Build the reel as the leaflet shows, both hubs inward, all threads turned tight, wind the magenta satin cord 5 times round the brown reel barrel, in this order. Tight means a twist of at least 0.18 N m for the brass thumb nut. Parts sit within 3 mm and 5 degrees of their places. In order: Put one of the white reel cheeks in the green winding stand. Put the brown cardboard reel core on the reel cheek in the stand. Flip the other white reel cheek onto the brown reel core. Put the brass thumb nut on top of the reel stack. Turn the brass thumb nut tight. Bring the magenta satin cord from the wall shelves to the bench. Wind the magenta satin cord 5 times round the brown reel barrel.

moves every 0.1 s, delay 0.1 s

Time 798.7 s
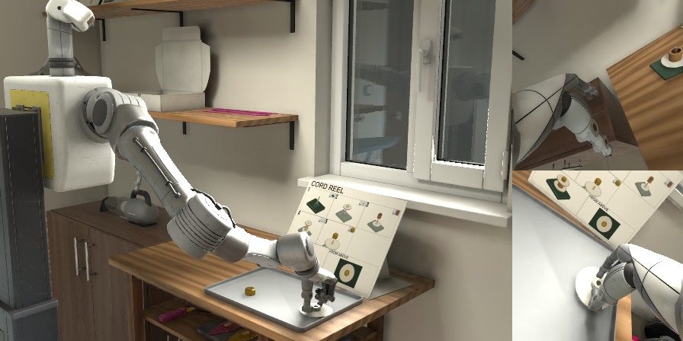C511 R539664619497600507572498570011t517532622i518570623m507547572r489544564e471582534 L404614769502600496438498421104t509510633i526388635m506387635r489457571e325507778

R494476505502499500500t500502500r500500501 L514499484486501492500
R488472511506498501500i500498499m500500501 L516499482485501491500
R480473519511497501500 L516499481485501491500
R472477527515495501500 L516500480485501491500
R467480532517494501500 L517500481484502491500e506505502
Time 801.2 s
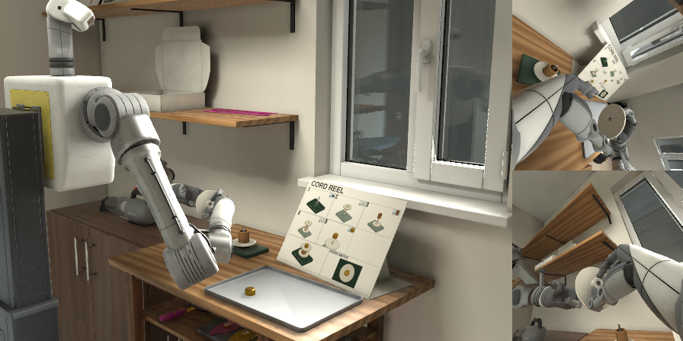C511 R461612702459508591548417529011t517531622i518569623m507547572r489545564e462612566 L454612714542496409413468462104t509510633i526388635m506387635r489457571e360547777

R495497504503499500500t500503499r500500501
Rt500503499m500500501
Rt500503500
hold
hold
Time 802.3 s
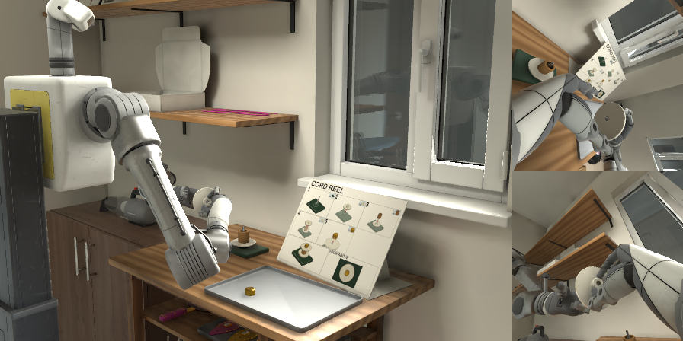C511 R460611703459506591548417528011t517531622i518570623m507547573r489545565e463613568 L455612714542494409413468462104t509510633i526388635m506387635r489457571e360548777

L500499499
L502500496499502500500
L505501492498505499500
L506501489498506498500
L507500488498506498500
L505499490
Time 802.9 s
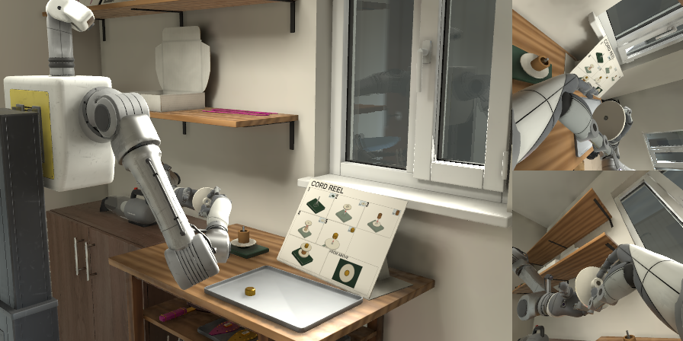C511 R460611703459506591548417528011t517531622i518570623m507547573r489545565e463613567 L457612711536491407411468468104t509510633i526388635m506387635r489457571e365549775

Rt499503499 L503499491
L501499491
L501498492
L501498495
Rt499503499 L500499498
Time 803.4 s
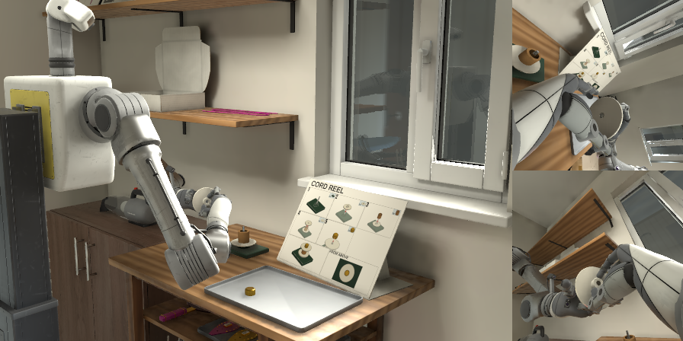C511 R460611703459506591548417528011t517532622i518570623m507547573r489545565e463613567 L459612706533490406409469471104t509510633i526388635m506387635r489457571e368550774

Rt499503499
Rt499503499
Rt499503499 Lt501496501i500502501m500502500
Rt499503499 Lt501493501i500506501m500505500
Rt499503499 Li500504500m500505500
Rt499503499 Lt501496500i500501499m500505500
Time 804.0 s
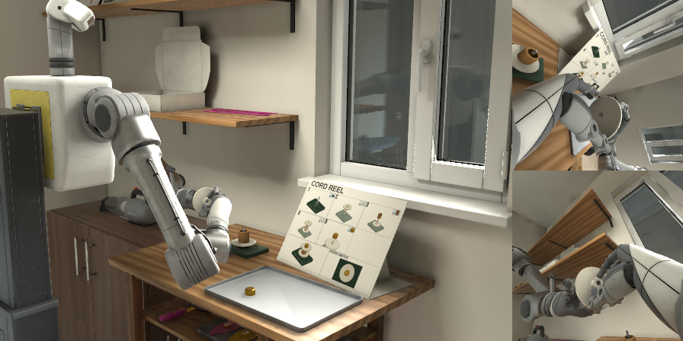C511 R460611703459506591548417528011t517532622i518570623m507547573r489545565e463613567 L459612706533490406409469471096t510504634i526394637m506391635r489457571e368550774

Rt499503499 Lt501497500i500497498m500505500
Rt499503499 Lt501497500i500496498m500505500
Rt499503499 Lt500501500i500491498m500505500
Rt499502500 Lm500505500
Rt499502500 Lm500505500
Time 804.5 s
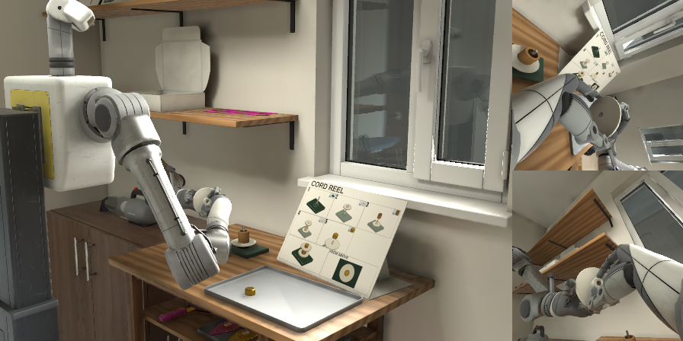C511 R460611703459506591548417528010t517532622i518570623m507547573r489545565e463613567 L459612706533490406409469471090t510502634i525393637m506399635r489457571e368550774

Rt499502499 Lm500505500
Rt499503499 Lm500505500
Rt499503499 Lm500505500
Rt499503500 Lm501505500
Rt499503500 Lt500499500m501501500
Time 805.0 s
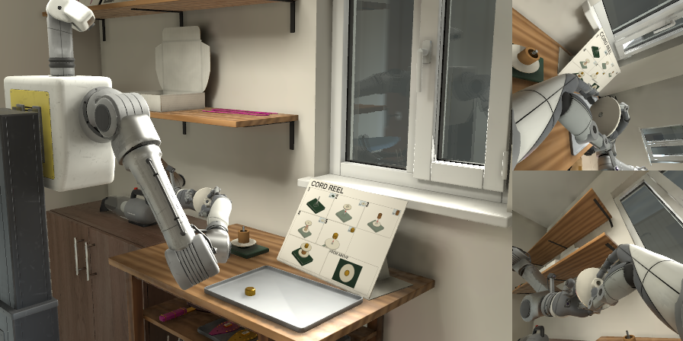C511 R460611703459506591548417528011t517531622i518570623m507547573r489545565e463613567 L459612706533490406409469471089t510503634i525390636m506405635r489457571e368550774

Rt499503499 Lt500492501i500502501m500503500r500499499
Rt499503499 Lt500484501i500505501m500507499r500500497
Rt499503499 Lt500480501i500508502m500510499r500500497
Rt499503499 Lt500482501m500511498r500500497
Rt499502499 Lt500483500i500505501m500515498r500500497
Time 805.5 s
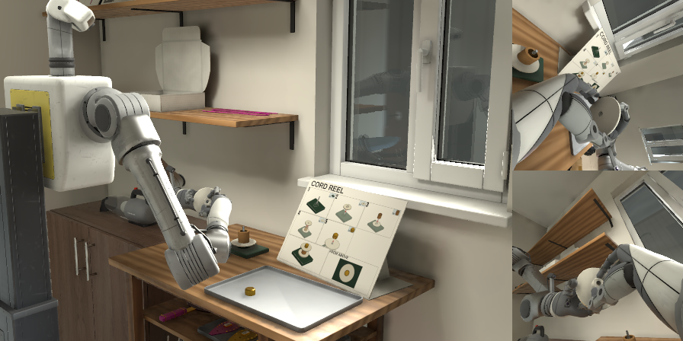C511 R460611703459506591548417527010t517532622i518570623m507547573r489545565e463613567 L459612706533490406409469471081t511497635i525396637m507404636r489457569e368550774

Rt499502500 Lt499485500r500500497
Rt499502500 Lt499485500m500517497r500499497
Rt499502500 Lt499485500r500499497
Rt499502499i501497500 Lt499485500r500499497
Rt499501499i500498500 Lt499485500r500499497
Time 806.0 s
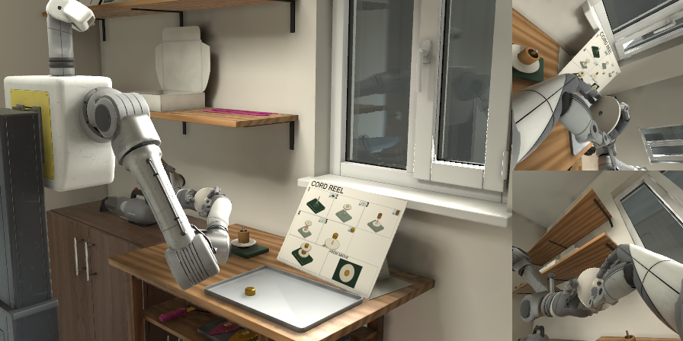C511 R460611703459506591548417528009t517533622i518569623m507547573r489545565e463613567 L459612706533490406409469471078t511496635i525399638m507403636r489456563e368550774

Ri500499500 Lt499485500
Rt500499500i500501499 Lt499484500r500499499
Lt499484500r500499499
Rt500499501i500501500 Lt499485500i500502500
Rt500498500i500501500 Lt499485500
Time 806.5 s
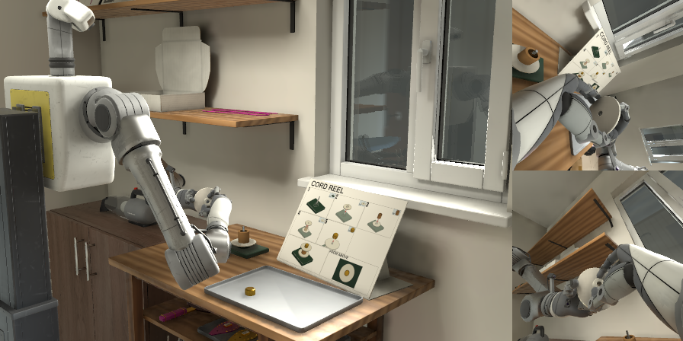C511 R460611703459506591548417528011t517532622i518570623m507547573r489545565e463613567 L459612706533490406409469471078t511496635i525399638m507403636r489454560e368550774

Rt499496500i499504500 Lt499485500
Rt499494500i499506500m500500502r500499502 Lt498484500
Rt499495500m500500504r500499504 Lt498484500m499518497
Rm500500505r500499505 Lt498484500
Rm500500504 Lt498484500
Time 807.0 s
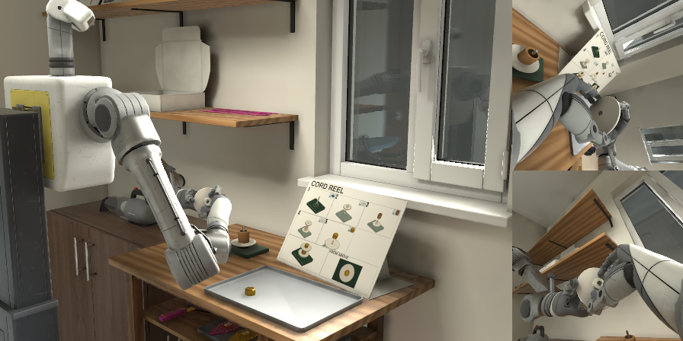C511 R460611703459506591548417528020t516526622i517577623m507547576r489544568e463613567 L459612706533490406409469471078t511496635i525400638m507403636r489454560e368550774

Rr500500502 Lt498484500
R500499499r500500501 Lt498484500
R502499493m500500501r500500501 Lt498484500
R504499487 Lt498484500
R505498484 Lt498484500
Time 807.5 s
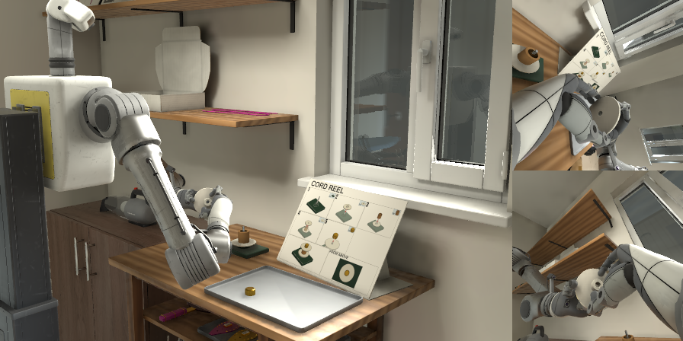C511 R461611701459506591548417528021t516525622i517577623m507547580r489543571e463612566 L459612706533490406409469471078t511496635i525400638m506403636r489454560e368550774

R507498482t500497500i500502500 L499499499501500500500t497484500m501518497
R511499475499500500500i500503500 L500500502503500502500t497484499
R514502470497500499500 L502501505507500503500t497484499
R514504473491501497500 L504503507511499505500t497484500
R512507478485502495500 L505505508514498507500t497484500
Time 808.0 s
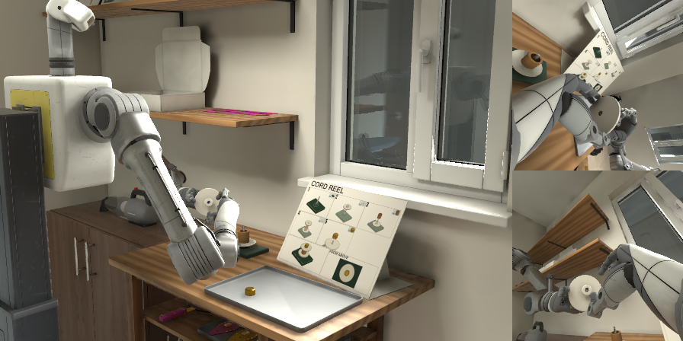C511 R467612689459511591547417531025t515522622i517580623m507547580r489543571e466605556 L460613707534498406411468469078t511496634i525400638m507403636r489454560e369548774

R511509481483503495500 L505504509516498507500t497484500
R511510482482503494500 L505505510517498508500t497484500
R512511482482503494500 L506505511517498508500t497484500
R512511482482503494500 L506505510517499508500t497484500m499517497
R512512482482503494500 L506505509517498508500t497484500
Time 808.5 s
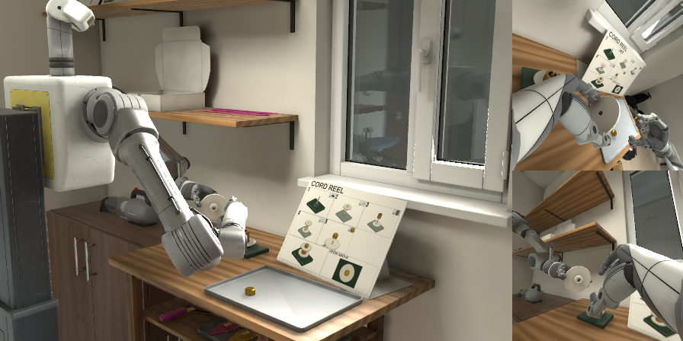C511 R475619679466543584541427554025t515522622i517580623m507547580r489543571e466595542 L464618713535530411417467456078t511496634i525400638m507404636r489454560e370538775

R511513482482503494500 L506505509516498508500t497484500
R511514483481503495500 L505505509516498508500t497483500i500502500m500518497
R511515484481503495500 L506505509517499508500t497483500
R511516484482503494500 L505506509517499508500t497483500e497513500
R512517484482503494500 L506505508517498508500t497483500m500519497e502513498
